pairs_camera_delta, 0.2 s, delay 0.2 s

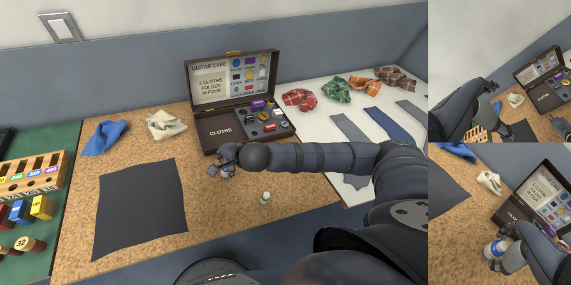R 43 85 658, 0 62 79, -38 -73 57, 51, tips 15 14 125, 24 80 125, 6 80 126, -10 40 66, -21 39 60. L -47 -260 288, 0 62 79, 31 75 -59, 96, tips 15 12 123, 21 -106 124, 4 -106 125, -13 -107 122, -28 -104 102. Base. Head -18 52. Camera 625, 0 -62 -79

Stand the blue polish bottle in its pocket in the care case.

R: position x=+0 y=+4 z=+4 rotation rx=+0.0 ry=+0.0 rz=+0.0 grip=-2 thumb thumb_x=+0 thumb_y=+2 thumb_z=+0 index index_x=+0 index_y=-2 index_z=+0 middle middle_x=+0 middle_y=-3 middle_z=+0 ring ring_x=+0 ring_y=+0 ring_z=+0 little little_x=+0 little_y=+1 little_z=+0 | L: position x=+0 y=+0 z=+0 | head pan=+0.1 tilt=+0.0
